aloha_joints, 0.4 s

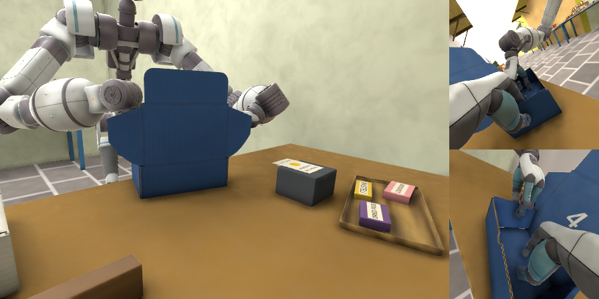R joints 63 32 -49 100 47 -64 4, 729 -44 23, 2 0 -100, 72 69 1, 15, tips 21 34 153, 23 84 155, 9 55 93. L joints 66 29 -36 77 96 -81 -72, 745 101 66, -2 -31 -95, 9 95 -31, 5, tips 21 -41 152, 24 -77 154, 9 -55 79. Torso joints 467. Base. Camera 1387 -275 276, -82 52 -24, 53 85 4
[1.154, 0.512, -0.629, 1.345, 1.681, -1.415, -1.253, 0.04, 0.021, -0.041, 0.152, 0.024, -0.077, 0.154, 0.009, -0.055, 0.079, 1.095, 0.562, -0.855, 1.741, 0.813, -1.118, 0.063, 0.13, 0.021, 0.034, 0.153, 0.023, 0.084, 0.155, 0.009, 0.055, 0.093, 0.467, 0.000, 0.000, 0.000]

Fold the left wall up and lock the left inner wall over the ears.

[1.167, 0.510, -0.663, 1.343, 1.624, -1.409, -1.234, 0.00, 0.023, -0.050, 0.150, 0.024, -0.070, 0.152, 0.009, -0.055, 0.079, 1.083, 0.560, -0.858, 1.725, 0.807, -1.094, 0.052, 0.14, 0.022, 0.032, 0.154, 0.022, 0.084, 0.155, 0.009, 0.055, 0.093, 0.466, 0.000, 0.000, 0.000]
